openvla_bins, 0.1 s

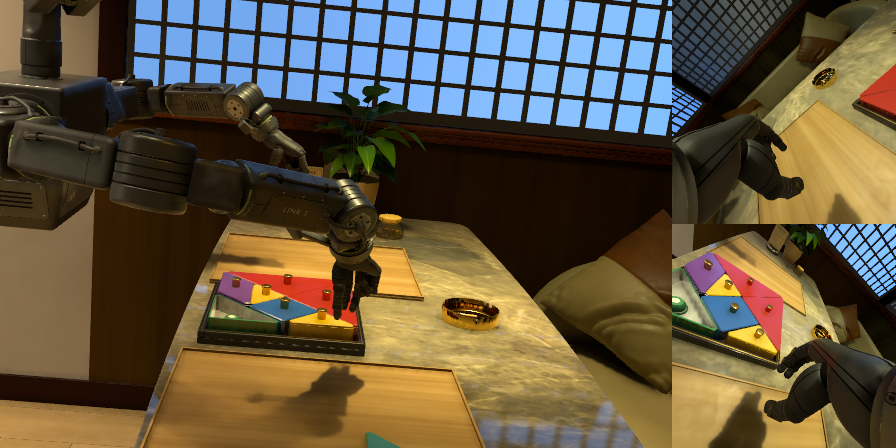R 12 133 1292, -14 97 21, 35 -15 93, 38, tips 13 14 104, 20 64 105, 6 65 105, -8 34 56, -18 33 50. L -100 -90 1788, 0 97 23, -100 1 -2, 25, tips 12 -13 104, 13 -66 105, 5 -37 62, -8 -34 55, -18 -33 50. Base. Camera 539, 10 -97 -23

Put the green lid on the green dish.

133 134 108 127 148 132 121 128 128 128 128 128 128 128 128 128 128 128 128 128 128 128 128 128 128 128 128 128 78 128 128 128 128 128 128 128 128 128 128 128 128 128 128 128 128 128 128
